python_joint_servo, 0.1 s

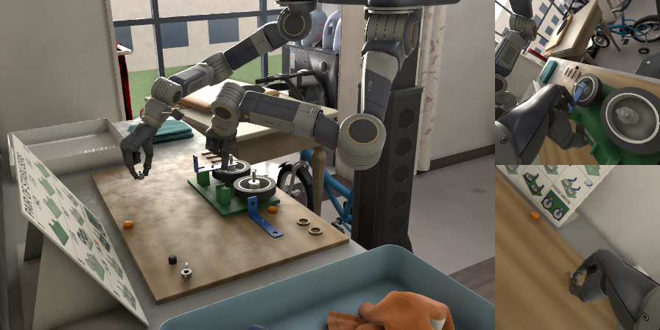R joints 36 62 -85 73 42 -54 32, 622 -149 60, 0 -1 -100, 98 20 0, 5, tips 15 33 125, 16 61 126, 6 44 66, -10 40 58, -21 39 53. L joints 32 53 -74 87 84 -77 -72, 436 10 97, 14 -11 -98, 40 92 -4, 21, tips 17 -22 106, 17 -72 108, 6 -43 74, -10 -40 66, -21 -39 59. Torso joints 599. Base. Camera 876 1076 555, -40 -84 -37, -90 44 -3
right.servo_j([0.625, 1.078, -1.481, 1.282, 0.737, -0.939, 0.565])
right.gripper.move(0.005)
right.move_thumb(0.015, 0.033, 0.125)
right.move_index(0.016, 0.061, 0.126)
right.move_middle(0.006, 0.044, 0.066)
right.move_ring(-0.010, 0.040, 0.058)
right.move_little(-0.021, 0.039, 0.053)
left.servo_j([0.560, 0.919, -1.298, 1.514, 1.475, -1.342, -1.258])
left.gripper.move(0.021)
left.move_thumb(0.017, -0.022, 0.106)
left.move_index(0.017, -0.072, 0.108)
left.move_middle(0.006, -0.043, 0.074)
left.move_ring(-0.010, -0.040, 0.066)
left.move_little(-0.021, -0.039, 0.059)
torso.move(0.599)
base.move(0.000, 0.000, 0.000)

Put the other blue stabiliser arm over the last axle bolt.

right.servo_j([0.744, 1.116, -1.511, 1.344, 1.051, -0.877, 0.094])
right.gripper.move(0.000)
right.move_thumb(0.017, 0.049, 0.120)
right.move_index(0.018, 0.045, 0.121)
right.move_middle(0.006, 0.044, 0.065)
right.move_ring(-0.010, 0.041, 0.057)
right.move_little(-0.021, 0.040, 0.052)
left.servo_j([0.591, 0.983, -1.288, 1.386, 1.643, -1.565, -1.642])
left.move_thumb(0.016, -0.022, 0.107)
